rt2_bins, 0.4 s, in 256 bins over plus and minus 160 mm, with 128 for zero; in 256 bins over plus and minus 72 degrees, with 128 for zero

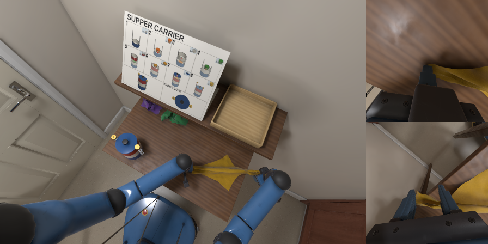R 584 -367 93, 21 0 -98, -75 64 -16, 50. L 435 4 13, 0 -1 -100, 45 -90 1, 0. Base. Camera 293 -52 1037, 36 17 -92, 47 -88 2

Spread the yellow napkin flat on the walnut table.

0 124 145 127 128 128 128 119 128 128 128 128 128 128 253 128 128 128
